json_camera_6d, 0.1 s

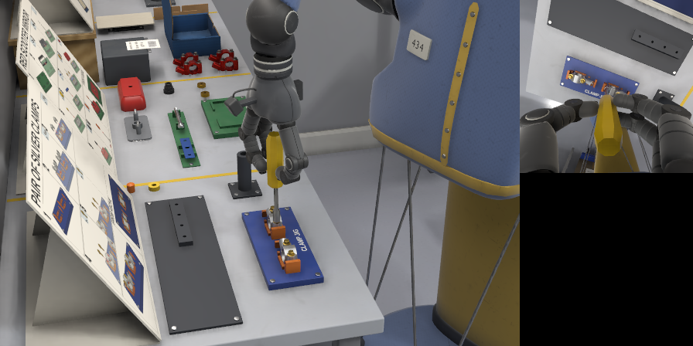R 26 0 1384, 3 87 48, -49 -41 77, 19, tips 0 -22 158, 15 19 160, -15 20 160. Base. Camera 813, -2 -87 -49
{"arm": {"position": [0.026, 0.000, 1.384], "rotation": [-0.873, 0.260, -0.414, -0.487, -0.411, 0.771], "gripper": 0.019, "thumb": [0.000, -0.022, 0.158], "index": [0.015, 0.019, 0.160], "middle": [-0.015, 0.020, 0.160]}, "base": [0.000, 0.000, 0.000]}

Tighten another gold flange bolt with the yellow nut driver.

{"arm": {"position": [0.026, 0.000, 1.384], "rotation": [-0.995, 0.068, -0.076, -0.099, -0.482, 0.870], "gripper": 0.004, "thumb": [0.000, -0.018, 0.156], "index": [0.015, 0.015, 0.158], "middle": [-0.015, 0.016, 0.159]}, "base": [0.000, 0.000, 0.000]}
